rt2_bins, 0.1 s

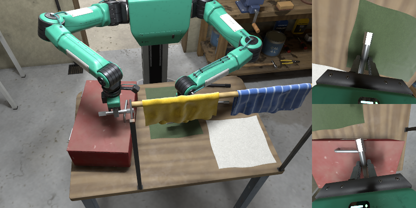R 660 -264 197, 1 -1 -100, 100 1 1, 20. L 633 34 67, 0 1 -100, -100 -9 -1, 25. Base. Camera 1380 -193 1091, -63 9 -77, 14 99 0

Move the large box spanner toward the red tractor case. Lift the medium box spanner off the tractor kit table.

0 128 128 128 128 128 128 221 123 126 127 127 132 126 212 128 128 128
